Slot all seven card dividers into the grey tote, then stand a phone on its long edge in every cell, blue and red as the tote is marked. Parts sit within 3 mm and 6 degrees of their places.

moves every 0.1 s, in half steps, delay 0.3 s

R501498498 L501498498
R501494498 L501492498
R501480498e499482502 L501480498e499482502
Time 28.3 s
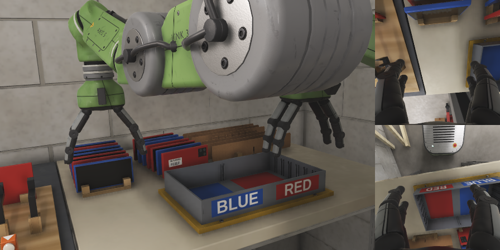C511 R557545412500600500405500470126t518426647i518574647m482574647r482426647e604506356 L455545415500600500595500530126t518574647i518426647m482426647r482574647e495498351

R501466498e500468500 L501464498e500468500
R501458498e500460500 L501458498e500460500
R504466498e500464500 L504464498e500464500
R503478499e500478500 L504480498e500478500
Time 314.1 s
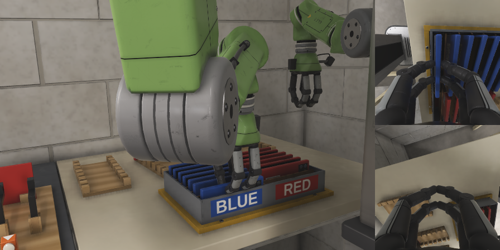C511 R586537495500600500522500402000t518493644i518504644m482505643r482495643e594491421 L520561404495599511458488590012t518514646i518487646m482487646r482514646e499512325

Rt500501499i500498499m500498499r500502499 L498488504i500498501m500500501e504508506
Rt500511495i500486492m500485492r500515492 L498480504t500499500i500501500m500502500e505508509
Rt500519490i500475484m500475484r500525484e500498500 L499468502i500503499m500503499r500498499e506506511
Rt500517491m500477485r500523485 L499454502t500501501i500501500m500501500r500501501e507498514
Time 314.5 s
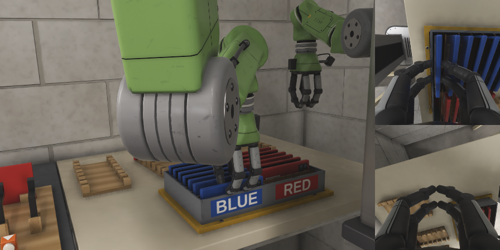C511 R586537495500600500522500402000t518490645i518506645m482507644r482492644e594491421 L520560404495599511459488590016t518515646i518483646m482483647r482515646e499513325

Rt500509496i500486493m500486493r500514493 L497438505e509488519
Rt500502499i500496499m500496499r500504499 L487432518
Rt500497501i500502502m500503502r500497502 L472442546
Ri500502501 L455462572500498500500
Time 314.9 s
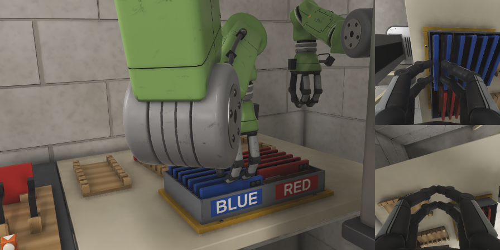C511 R586536495500600500522500402000t518493643i518504643m482505643r482495643e594491421 L519553405495599512458487590015t518515646i518484646m482484647r482515646e501512328

L448480588500496500500
Rt500506498i500491496m500491496r500509496 L444492591499496502500
Rt500515493i500479488m500479488r500521488 L444496591499496502500
Rt500519490i500474483m500473483r500527483 L444498591502496501500
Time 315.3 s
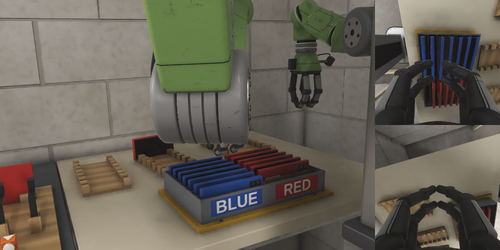C511 R586537495500600500522500402000t518490644i518506645m482507645r482492644e594491421 L513542416495599511458488590016t518516647i518483647m482484647r482516647e507510341

Rt500513493i500481488m500481489r500519489 L444498591
Rt500506497i500491495m500491496r500509496 L444500591502496501500
Rt500498501i500501501m500501501r500499501 L446498592
Rt500497500i500502501m500503501r500498501e499502502 L446500592504496502500e480482586
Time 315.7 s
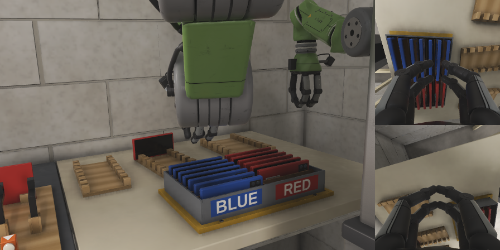C511 R586537495500600500522500402000t518493644i518503644m482505643r482495643e594491421 L501542436495599510455489589016t518516647i518483647m482484647r482516647e507509361

Ri500502501r500498501 L446500592504496502500e478480585
Rt500501499i500498499m500498499r500502499 L444500591504496502500e476480586
Rt500511495i500486492m500485492r500515492e499500502 L445498589504496502500e472482588
Rt500519491i500475484m500474484r500526484 L444496591502496501500
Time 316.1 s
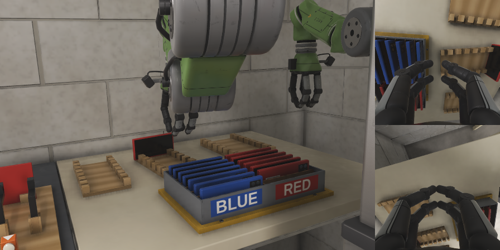C511 R586537495500600500522500402000t518490644i518505645m482507644r482492644e594491420 L489542455495599509453490588016t518516647i518484647m482484647r482516647e502506380

Rm500476485r500524485 L446498592502496501500
Rt500509496i500486493m500485493r500514493 L447498590504496502500
Rt500502499i500496498m500495498r500504498 L452500584
Rt500497501i500502501m500502501r500498501 L458498571504498502500
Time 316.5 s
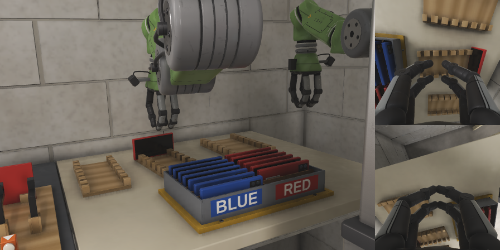C511 R586537495500600500522500402000t518493643i518504644m482505643r482495643e594491420 L477542474495600508450491586016t518516647i518484647m482484647r482516647e496499399

Rt500497501i500502501m500502501r500498501 L468498554
L479498536
Rt500506497i500491496m500492496r500508496 L491500515
Rt500515493i500479489m500480489r500520489
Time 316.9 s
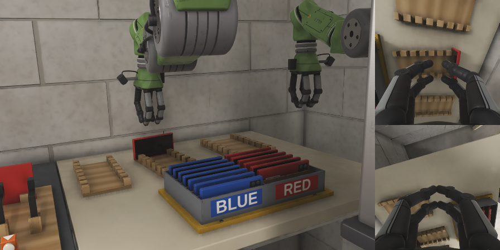C511 R586537495500600500522500402000t518491644i518505645m482507644r482493644e594491420 L467542491495600508449491585016t518516647i518484647m482484647r482516647e490490413

Rt500519490i500474483m500474483r500526484
Rt500513493i500481488m500481489r500519489
Rt500506497i500491495m500491496r500509496
Rt500498501i500501501m500501501r500498501
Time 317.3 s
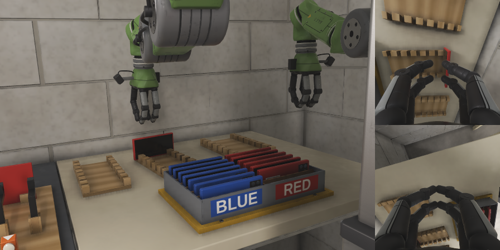C511 R586537495500600500522500402000t518492644i518503644m482505643r482494643e594491420 L465542495495599509449490585016t518516647i518484647m482484647r482516647e489489415

Rt500497501i500503501m500503501r500497501 L501500498
L501500498
Rt500501499i500498499m500499499r500502499
Rt500511495i500485492m500485493r500515493
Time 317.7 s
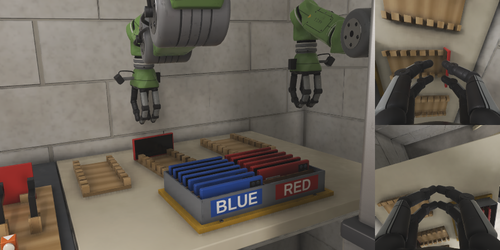C511 R586537495500600500522500402000t518491645i518505645m482507644r482492644e594491420 L465542495494599509449489585016t518516647i518484647m482484647r482516647e489489415

Rt500519490i500474484m500474485r500526485
Rt500517491i500477486m500477486r500523486
Rt500509496i500487493m500487493r500513493
Rt500501499i500497499m500497499r500503499
Rt500497501i500503502m500502502r500497502
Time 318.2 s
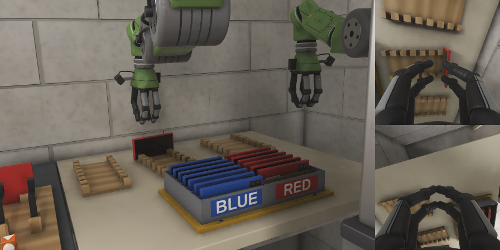C511 R586537495500600500522500402000t518493644i518503644m482505643r482495643e594491420 L465542495494599509449489585016t518516647i518484647m482484647r482516647e489489415

Rm500502501 B504497500
B513488500
Rt500505498i500493497m500493497r500507497 L500500500 B524479501
Rt500514494i500481489m500481490r500519490 B529475501
Rt500520490i500473482m500473483r500527483 B525478500
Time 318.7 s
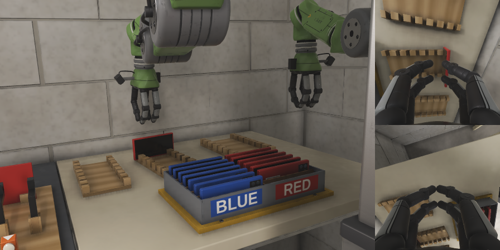C511 R586536497500600500522500402000t518490645i518506645m482507645r482492645e595491423 L466541496495599510449489585016t518516647i518484647m482484647r482516647e490489417

Rt500512494i500483490m500483490r500517490 B513488500
Rt500504498i500493497m500493497r500507497
Rt500497501i500502501m500502501r500498501
hold
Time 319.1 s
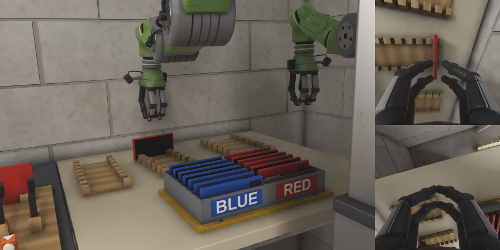C511 R590538514500600498522499402000t518494644i518504644m482505643r482494644e598491436 L470544513494599508449490585016t518516647i518484647m482484647r482516647e494489430

hold
Rt500502498i500497498m500496498r500504498
Rt500512494i500484491m500485491r500516491
Rt500519490i500474483m500475484r500525484
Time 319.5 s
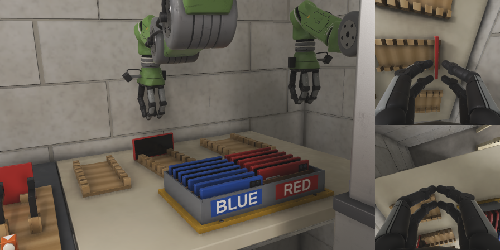C511 R589535507500600501522501403000t518491645i518506645m482507644r482492645e598491434 L468541507494599510448488585016t518516647i518484647m482484647r482516647e493490428

Rt500516492i500478486m500478486r500522486
Rt500508496i500487493m500488494r500512494
Rt500500499i500497499m500498500r500502500
Rt500496501i500502502m500504502r500497502
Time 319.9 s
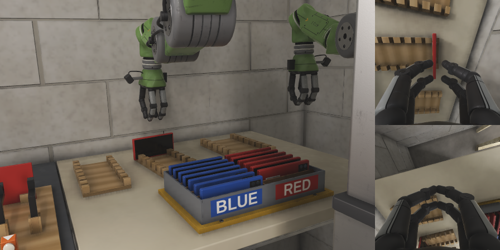C511 R590537511500600499522499402000t518494643i518504644m482505642r482494643e598491435 L469543511494599509449489585016t518516647i518484647m482484647r482516647e493489429

Ri500503501r500497501
Ri500502501
Rt500508496i500489494m500489494r500511494
Rt500517492i500477486m500477487r500523487
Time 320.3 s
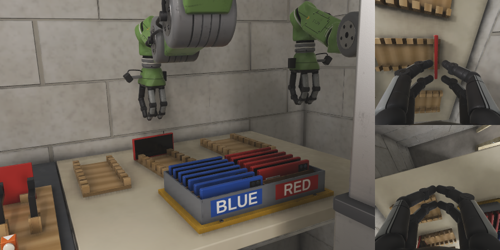C511 R589536509500600500522500402000t518490644i518506645m482508644r482492645e598491435 L469542509494599510449489585016t518516647i518484647m482484647r482516647e493489429

Rt500519490i500474483m500474484r500526484
Rt500513494i500482489m500482490r500518490 L499508493
Rt500505498i500491496m500491497r500509497 L496524494
Rt500498501i500501501m500501501r500499501 L496538494
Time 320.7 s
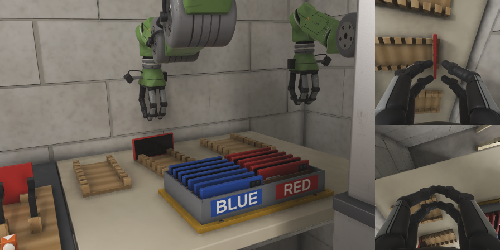C511 R590537510500600500522500402000t518493643i518503644m482505643r482494643e598491435 L469542509494599509449489585016t518516647i518484647m482484647r482516647e493489429

Rt500497501i500503501m500503501r500497501 L494544493
Ri500502501m500502501r500498501 L495538491502498501500
Rt500501499i500498499m500498499r500502499 L497528492
Rt500510495i500485492m500485492r500515492 L498514495
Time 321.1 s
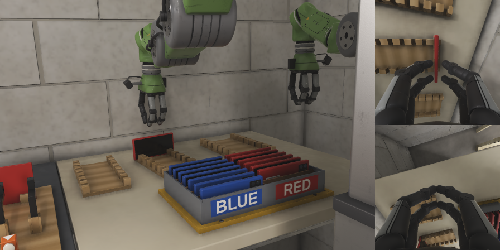C511 R589537510500600500522500402000t518491644i518505645m482507644r482492644e598491435 L468549508494599509449489585016t518516647i518484647m482484647r482516647e493492428

Rt500519491i500474484m500474485r500526485
Rt500517491i500477485m500476486
Rt500509496i500486493m500486493r500514493
Rt500501499i500496498m500496498r500504498
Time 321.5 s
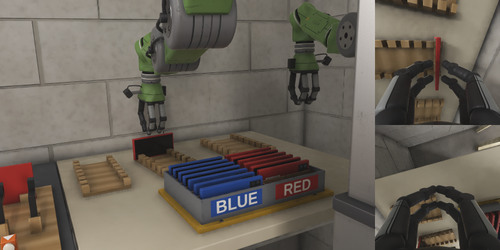C511 R589537510500600500522500402000t518492643i518504644m482505643r482494643e598491435 L468553508494599510448488585016t518516647i518484647m482484647r482516647e493494427

Rt500497501i500502501m500502501r500498501
Rt500497501i500502501m500502501r500498501
Ri500502501
Rt500506497i500491496m500492496r500508496
Rt500516493i500479488m500480489r500520489
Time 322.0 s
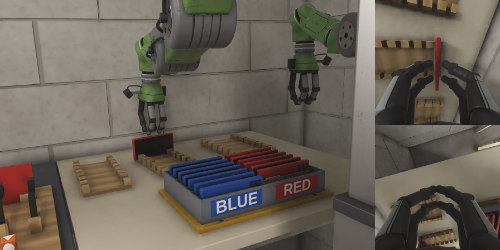C511 R589537510500600500522500402000t518491644i518505644m482506644r482493644e598491435 L468553508494599510448488585016t518516647i518484647m482484647r482516647e493494427

Rt500520490i500474483m500474484r500526484 L501498498
Rt500513494i500481489m500482490r500519490
Rt500505497i500491495m500492496r500509496
Rt500498501i500501501m500502501r500499501
Rt500497500i500502501m500503501r500497501
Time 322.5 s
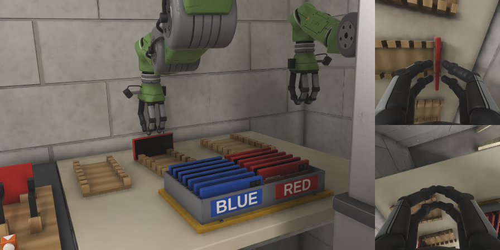C511 R589537510500600500522500402000t518493644i518504644m482505643r482494643e598491435 L468553508494599510448488585016t518516647i518484647m482484647r482516647e493494427

Rt500498500i500502501m500502501
Rt500502499i500497499m500497499r500503499
Rt500512495i500484491m500484492r500516492
Rt500519490i500474483m500474484r500527484
Rt500517491i500477484m500476485r500524485
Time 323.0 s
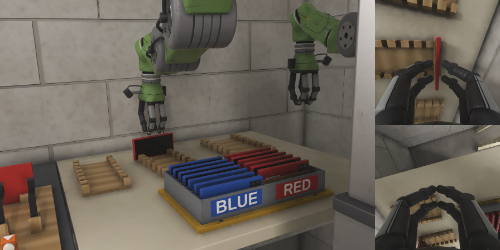C511 R589537510500600500522500402000t518490644i518506645m482507644r482492644e598491435 L468553508494599510448488585016t518516647i518484647m482484647r482516647e493494427

Rt500509496i500486493m500486493r500514493
Rt500502499i500496498m500496498r500504498
Rt500497501i500503501m500502501r500497501
Rm500502501
hold
Rt500506497i500491496m500492496r500508496
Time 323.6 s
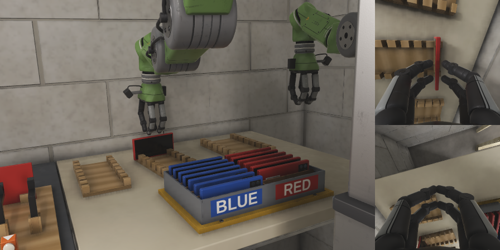C511 R589537510500600500522500402000t518493644i518504644m482505643r482494643e598491435 L468553508494599510448488585016t518516647i518484647m482484647r482516647e493494427

Rt500515493i500479489m500480489r500520489
Rt500519490i500474484m500475484r500526484
Rt500513494i500481489m500482490r500519490
Rt500506497i500491495m500492496r500509496
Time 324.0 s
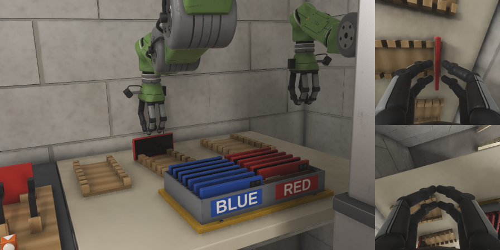C511 R589537510500600500522500402000t518493643i518504644m482505643r482494643e598491435 L468553508494599510448488585016t518516647i518484647m482484647r482516647e493494427

Rt500498501i500501501m500502501r500499501
Rt500497501i500502502m500503502r500497502
Ri500502501m500502501
hold
Rt500509496i500487494m500487494r500513494
Rt500518491i500476486m500476486r500524486
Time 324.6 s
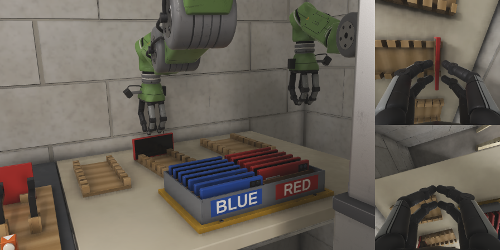C511 R589537510500600500522500402000t518490645i518506645m482508645r482492645e598491435 L468553508494599510448488585016t518516647i518484647m482484647r482516647e493494427

Rt500519489i500474483m500474483r500526483
Rt500512493i500482489m500482489r500518489
Rt500505497i500492495m500492496r500508496
Rt500497501i500502501m500502501r500498501
Ri500503501m500503501r500498501
Rm500502501
Rt500501499i500498499m500498499r500502499
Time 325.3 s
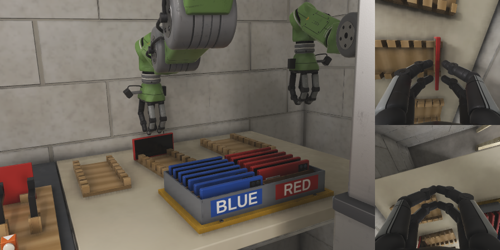C511 R589537510500600500522500402000t518493644i518503644m482505643r482494643e598491435 L468553508494599510448488585016t518516647i518484647m482484647r482516647e493494427

Rt500511495i500485492m500485492r500515492
Rt500519490i500474484m500474484r500526484
L502502501
Rt500510495i500485492m500485492r500515492 L505508504
Rt500502499i500495498m500495498r500505498 L503512504
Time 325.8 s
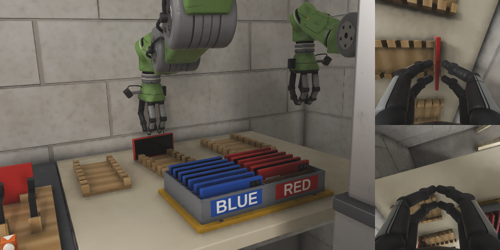C511 R589537510500600500522500402000t518492644i518504644m482506643r482494644e598491435 L468553508494599510448488585016t518516647i518484647m482484647r482516647e493494427

Rt500497501i500502502m500503502r500498502 L500514500
Rt500497501i500502501r500498501 L501518498
L501520498
Rt500506498i500493496m500493496r500507496 L499516497
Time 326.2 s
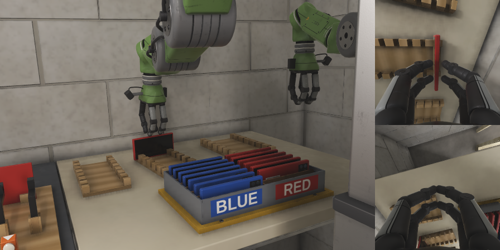C511 R589537510500600500522500402000t518492644i518504644m482505643r482494644e598491435 L468555509494599510448489585016t518516647i518484647m482484647r482516647e493494428

Rt500515493i500480489m500481489r500519489 L500510496
Rt500520489i500474483m500474483r500526483 L501504498501500498500
Rt500514493i500480488m500480489r500519489
Rt500506497i500490495m500490496r500510496 L499498497
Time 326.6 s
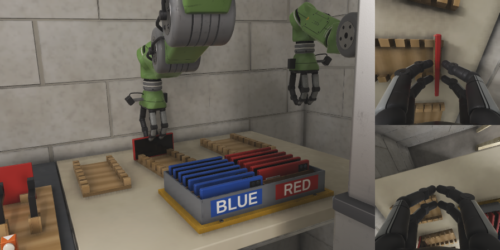C511 R589537510500600500522500402000t518492644i518504644m482506643r482494643e598491435 L468559509494599510448489585016t518516647i518484647m482484647r482516647e493495428

Rt500499500i500500501m500500501r500500501
Rt500497501i500502502m500503502r500497502 L500498496
Ri500502501m500502501
Rt500501499i500499499m500499499r500501499
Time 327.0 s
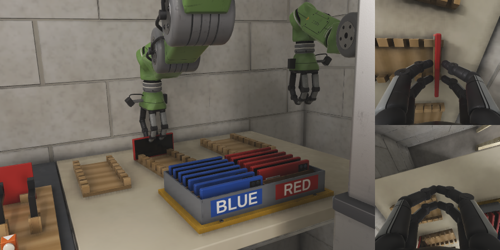C511 R589537510500600500522500402000t518493644i518504644m482505643r482494643e598491435 L468560509495599510448489585016t518516647i518484647m482484647r482516647e493495429

Rt500511495i500486492m500485492r500515492
Rt500519490i500475483m500474484r500526484
Rt500517491i500476485m500476485r500524486 Lt500498500i500502500m500502500r500497500
Rt500509495i500486492m500486492r500514493 Lt500495500i500505500m500506500r500494500
Rt500502499i500496498m500496498r500504498 Lt500495500i500505500r500494500
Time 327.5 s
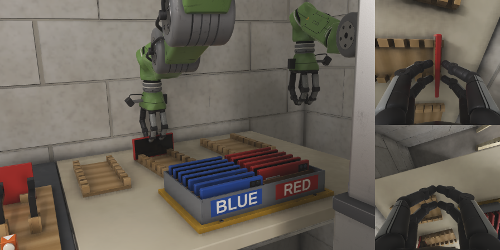C511 R589537510500600500522500402000t518493644i518504644m482505643r482494643e598491435 L468560509495599510448489585016t518516647i518484647m482484647r482516647e493495428

Rt500497501i500502501m500502501r500497501 Lt500495500i500505500m500506500r500493500
Ri500502501m500502501r500497501 Lt500500499i500505500m500501499r500498499
Lt500493497i500510496m500512495r500489495
Rt500505497i500492496m500492496r500508496 Lt500485493i500521489m500523488r500477488
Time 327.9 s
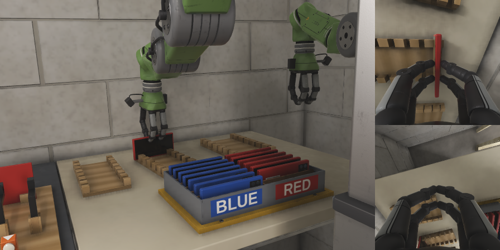C511 R589537510500600500522500402000t518492644i518504644m482506643r482494643e598491435 L468560509495599510448489585009t518512647i518487647m482488647r482512648e493495428

Rt500514493i500480489m500480489r500521489 Lt500477488i500530481m500532481r500467480
Rt500519490i500475483m500474484r500526484 Li500530482m500532481r500467480
Rt500513494i500482490m500482490r500518490
Rt500505497i500492496m500491496r500509496
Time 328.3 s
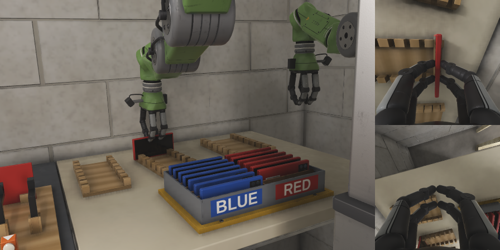C511 R589537510500600500522500402000t518492644i518504644m482506643r482493643e598491435 L468560509495599510448489585005t518510646i518490646m482489647r482510647e493495428

Rt500498501i500502501m500501501r500499501 L499484497
Rt500497501i500503502m500503502r500497502 L499466497
Rm500502501 L499438497
Rt500501499i500499499m500499499r500501499 L503416495
Rt500510495i500485492m500485492r500515492 L518416480
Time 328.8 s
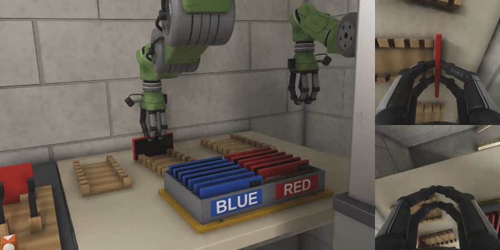C511 R589537510500600500522500402000t518492644i518504644m482506644r482494643e598491435 L468559509495599510448489585004t518510646i518490646m482490646r482510647e493495428

Rt500519490i500475483m500474484r500526484 L537432458
Rt500517491i500477485m500476485 L556460438497502501500
Rt500509496i500486493m500486493r500514493 L571482425498504499500
Rt500501500i500496499m500496499r500504499 L578496419496504498500
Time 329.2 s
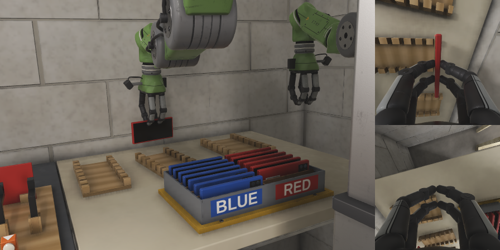C511 R589537510500600500522500402000t518492643i518504644m482506644r482494643e598491435 L470545508495599511448488584004t518510646i518490646m482490646r482510647e494492427

Rt500497502i500503502m500502502r500497502 L578500417
Rt500497501m500502501 L576500418496502498500
L576500418496504498500
Rt500506497i500491496m500492496r500508496 L578500419496504498500
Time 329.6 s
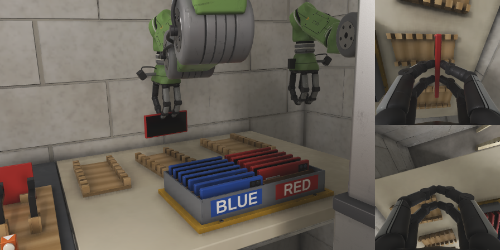C511 R590537510500600500522500402000t518492644i518504644m482506644r482494644e598491435 L485539492494599511450488586004t518510646i518490646m482490646r482510647e504500410

Rt500516492i500479488m500480488r500521488 L578500419496504498500
Rt500520490i500474483m500474483r500526483 L577500417
Rt500513493i500481488m500482489r500519489 L577500417496504498500
Rt500505497i500491495m500491496r500509496 L576500418e515504434
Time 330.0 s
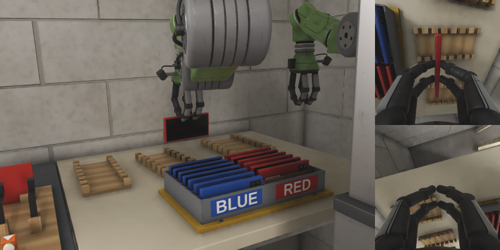C511 R589537510500600500522500402000t518492644i518504644m482506644r482493644e598491435 L501539476495599510451488587004t518510646i518490646m482490646r482510647e510503395

Rt500498500i500501500m500502501r500498501 L576500418496504498500e509504438
Rt500497501i500503501m500503501r500497501 L576500418
L578500419496504498500
Rt500501499i500498499m500499499r500501499 L578500419
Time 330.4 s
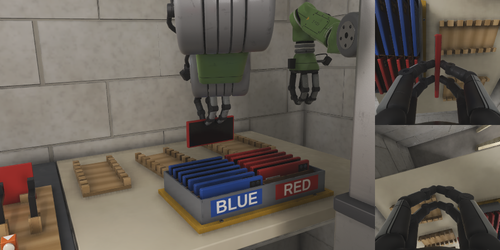C511 R590537510500600500522500402000t518493644i518504644m482505643r482494643e598491435 L515539461495599510453489588004t518510646i518490646m482490646r482510647e513504383

Rt500511495i500485492m500485492r500515492 L577500417497502496500e492496452
Rt500519490i500474484m500474485r500526485 L577502417497504496500e488500459
Rt500517491i500477485m500476486r500524486 L576506418496504498500e488504470
Rt500509496i500486493m500486494r500514494 L571508425e488502479
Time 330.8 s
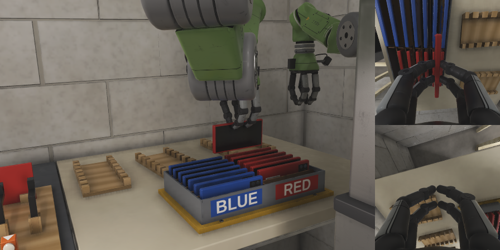C511 R589537510500600500522500402000t518490644i518506645m482508644r482492644e598491435 L531539445495599509455490589004t518510646i518490646m482490646r482510647e513503370

Rt500502499i500496498m500496499r500504499 L563510432496502498500e487500485
Rt500497501i500502502m500502502r500497502 L550508446
Ri500502501m500502501 L534506461
L517504477
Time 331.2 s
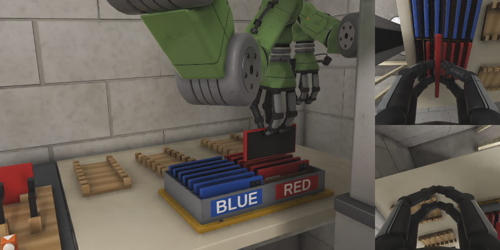C511 R589537510500600500522500402000t518493643i518504644m482505643r482494643e598491435 L548540428496600509457490590004t518510646i518490646m482490646r482510647e510504362

Rt500506498i500491496m500492496r500508496 L507502490
Rt500515493i500479488m500480488r500521488
Rt500519490i500474483m500474483r500526483
Rt500513493i500481488m500482489r500519489
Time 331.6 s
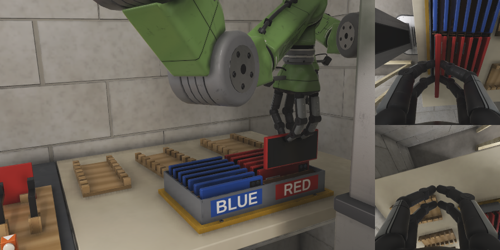C511 R589537510500600500522500402000t518490644i518506645m482507645r482492645e598491435 L554542421497600508457491590004t518510646i518490646m482490646r482510647e509504361

Rt500506497i500491495m500491496r500509496 L500498496
Rt500498500i500501500m500502501r500499501
Rt500497501i500503502m500503502r500497502
Ri500502501
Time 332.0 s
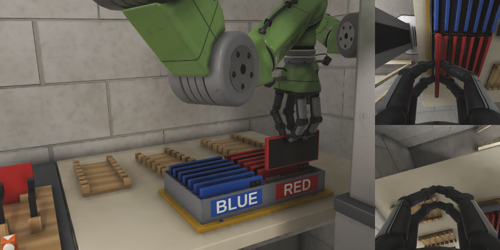C511 R589537510500600500522500402000t518493644i518503644m482505643r482494643e598491435 L554542421497600507457492590004t518510646i518490646m482490646r482510647e509504361

Rt500501499i500498499m500498499r500501499
Rt500511495i500485492m500485492r500515492
Rt500519490i500475484m500474484r500526484
Rt500517492i500477486m500477486r500523486
Rt500509496i500487493m500487493r500513493
